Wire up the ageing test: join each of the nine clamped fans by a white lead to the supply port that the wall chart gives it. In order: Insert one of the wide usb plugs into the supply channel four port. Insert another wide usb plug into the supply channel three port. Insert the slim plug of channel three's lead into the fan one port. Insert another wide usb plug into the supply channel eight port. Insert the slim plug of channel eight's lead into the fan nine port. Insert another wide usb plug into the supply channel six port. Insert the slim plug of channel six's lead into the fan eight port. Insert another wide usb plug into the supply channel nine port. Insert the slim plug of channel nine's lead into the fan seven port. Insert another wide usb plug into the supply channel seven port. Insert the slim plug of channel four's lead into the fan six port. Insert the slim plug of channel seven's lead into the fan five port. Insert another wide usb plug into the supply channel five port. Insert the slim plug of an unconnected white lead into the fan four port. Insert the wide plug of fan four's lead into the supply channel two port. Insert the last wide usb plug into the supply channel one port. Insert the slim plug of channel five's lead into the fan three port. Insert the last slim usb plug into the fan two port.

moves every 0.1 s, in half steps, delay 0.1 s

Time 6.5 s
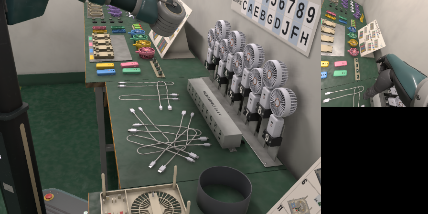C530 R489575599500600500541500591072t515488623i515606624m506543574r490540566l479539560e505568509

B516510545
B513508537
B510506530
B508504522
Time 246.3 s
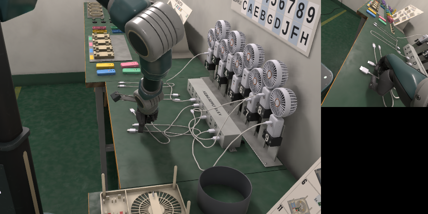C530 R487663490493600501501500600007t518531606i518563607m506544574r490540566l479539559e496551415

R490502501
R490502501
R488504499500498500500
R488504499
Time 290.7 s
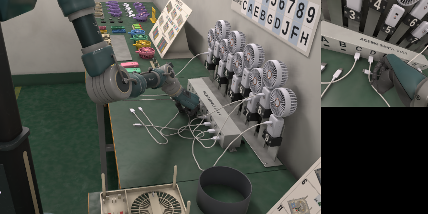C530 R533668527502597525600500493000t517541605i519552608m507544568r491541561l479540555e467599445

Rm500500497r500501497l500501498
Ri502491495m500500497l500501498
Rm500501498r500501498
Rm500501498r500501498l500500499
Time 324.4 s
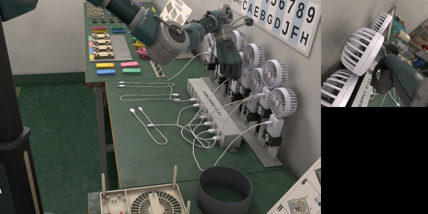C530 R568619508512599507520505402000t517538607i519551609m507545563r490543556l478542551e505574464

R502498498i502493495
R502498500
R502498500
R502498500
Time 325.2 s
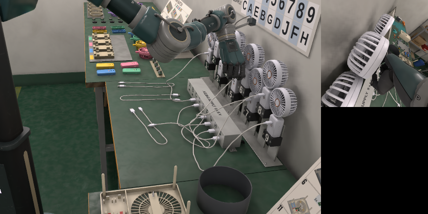C530 R570619509512599507520505402000t516538607i520551608m507545563r490543556l478542551e505573466

R500492500
R502490500t503508496i501492495
R502490500t503509495i501491494
R502490498t503510494i502490493
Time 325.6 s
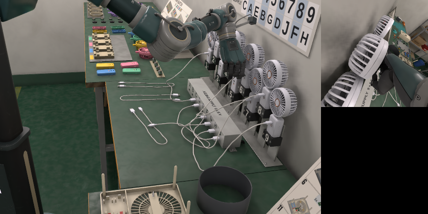C530 R570618509512599507520505402000t515538607i519551608m507545563r490543556l478542551e506572466

R500490496500500498500t503512493i502489492
R500492496505502488500t504513493i503488492
R496498496508502479500t503509495i502491494
R492502497508502475500t503506497i501494496
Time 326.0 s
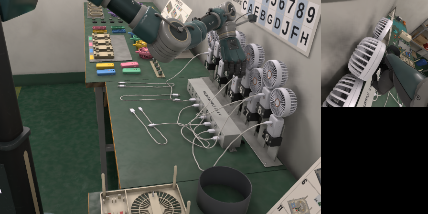C530 R571617509518598509519506402000t516538607i519551608m507545563r490543556l478542551e506572465

R492502497508504473500e488512471
R494502498510504473500
R496500498510502475500
hold
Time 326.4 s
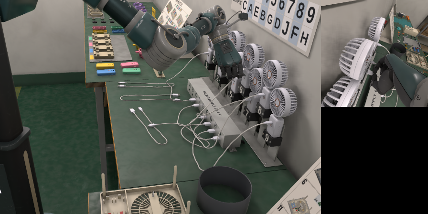C530 R571617509537592515519508402000t516538607i520551608m507545563r490543556l478542551e503575458

hold
hold
hold
R494498498500500498500
hold
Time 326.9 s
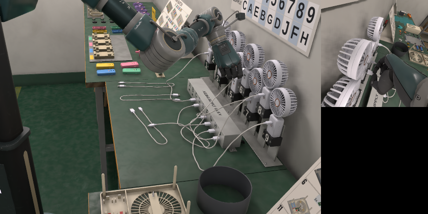C530 R571618509540590516519509402000t516538607i520551608m507545563r490543556l478542551e502576457

R492500497
R490500497500502502500
R488500497498504504500
R482500496498506506500
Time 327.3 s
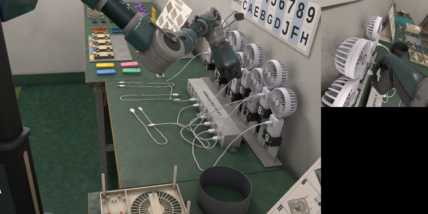C530 R570618509540590516518509402000t516538607i520551608m507545563r490543556l478542551e501577456

R476502494497506510500
R474502494499506510500
R474502494497508510500
R472502494497508510500
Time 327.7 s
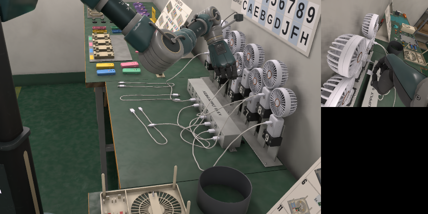C530 R566618508536593513514509401000t516538607i520551608m507545563r490543556l478542551e501578457

R474502496499508510500e502498502
R476502498499506508500e523470490
R474502494497508510500e542442479
R475502490497508510500t502507496i501493495e536448483
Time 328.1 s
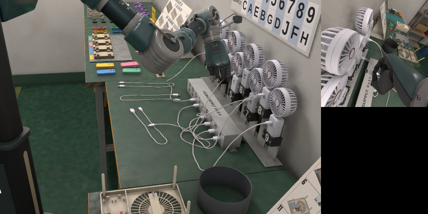C530 R561619507530595510508508401000t516538607i520551608m507545563r490543556l478542551e502576457

R475502490499508510500t502509496i501492495e521468492
R472502494499508512500t503507496i501493495e514474495
R472502496499508512500i500494496e516472497
R474502494499508510500e514474497
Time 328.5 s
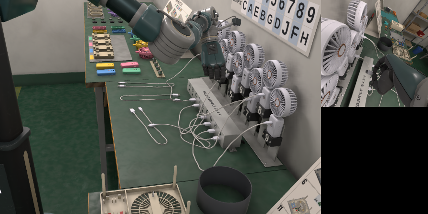C530 R555620506523597507501507400000t516538607i520551608m507545563r490543556l478542551e507568455

R476502494499506510500e512480497
R480502494499506508500e508486499
R484500495499504506500e504492498
Re502496500
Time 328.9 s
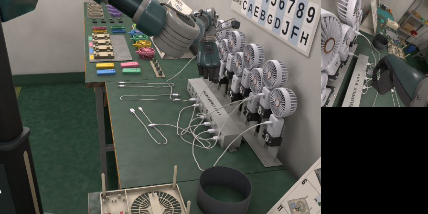C530 R551621505517598505495506400000t516538607i519551608m507545563r490543556l478542551e510564454

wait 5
R496498498
hold
hold
hold
hold
R496498496 B501500500
R497498494 B502501500
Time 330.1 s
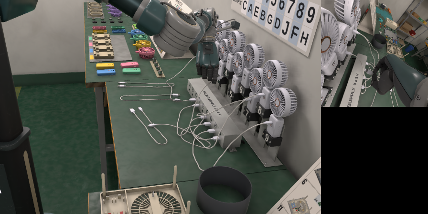C530 R550621504515599505495506400000t516538607i519551608m507545563r490543556l478542551e510563454

R499498492 B503502500
R501498490 B504502500
R501498486 B505503500
R501500484 B507503500
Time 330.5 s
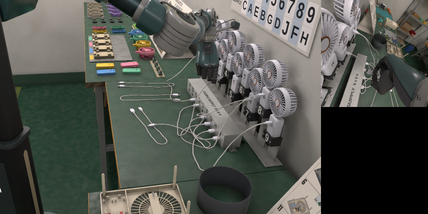C530 R550621504515599505495506400000t516538607i519551608m507545563r490543556l478542551e510563454

R500500482 B508504500
R502498482 B508504500
R502498480 B508504500
R502498476 B510504500
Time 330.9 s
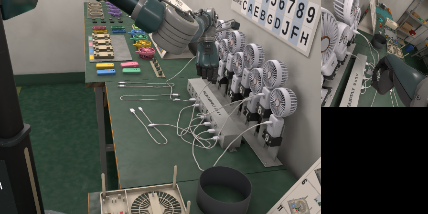C530 R550622504515599505495506400000t516538607i519551608m507545563r490543556l478542551e509561454

R502498474 B511505500
R502498474 B511506500
R502498474 B512506501
R503498470e500486480 B513506500
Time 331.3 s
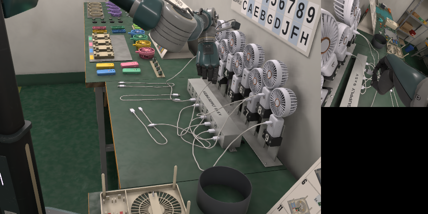C530 R550622504515599505495506400000t516538607i519551608m507545563r490543556l478542551e507560455

R505498470 B513506500
R507498468 B513507500
R505498466 B514507501
R503498466 B515507500
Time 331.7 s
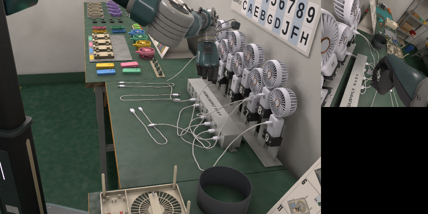C530 R550621504515599505495506400000t516538607i519551608m507545563r490543556l478542551e505558456

R505498466 B515507500
R507500466 B515508500
R505500466 B516508500
R503498464500502498500 B516508500
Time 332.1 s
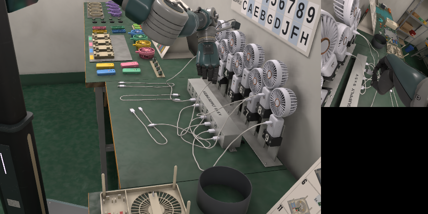C530 R550622504515599505495506400000t516538607i519551608m507545563r490543556l478542551e502557458

R505498464 B516507500
R507498464e494492479 B515507500
R507498466 B515507500
R505498466 B515508500
